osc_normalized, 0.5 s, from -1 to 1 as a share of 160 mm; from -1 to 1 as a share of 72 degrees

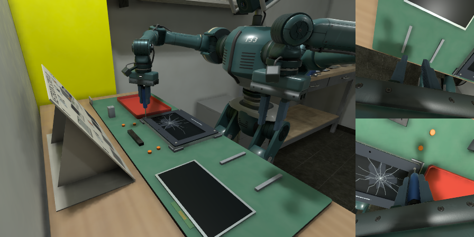R 515 -110 107, 0 0 -100, 56 -83 0, 17. L 397 379 181, 0 0 -100, 15 -99 0, 30. Base. Camera 834 639 392, -49 -77 -41, -84 53 2

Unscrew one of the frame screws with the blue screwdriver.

[-0.004, 0.004, 0.073, 0.001, 0.002, -0.087, 1.00, 0.000, 0.000, 0.000, 0.000, 0.000, 0.000, 0.46, 0.000, 0.000, 0.000]
